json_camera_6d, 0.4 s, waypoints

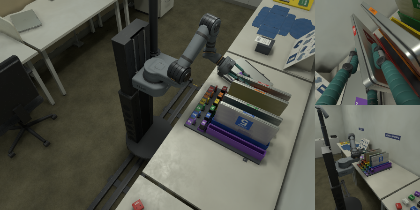R 551 -137 1357, 79 61 -3, -54 68 -50, 31. Base. Camera 1192, 0 -61 -79
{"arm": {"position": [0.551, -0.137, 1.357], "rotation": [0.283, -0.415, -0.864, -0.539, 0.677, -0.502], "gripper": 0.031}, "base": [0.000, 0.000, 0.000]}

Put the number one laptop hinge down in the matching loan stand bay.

{"arm": {"position": [0.551, -0.135, 1.361], "rotation": [0.309, -0.396, -0.865, -0.539, 0.677, -0.502], "gripper": 0.060}, "base": [0.000, 0.000, 0.000]}
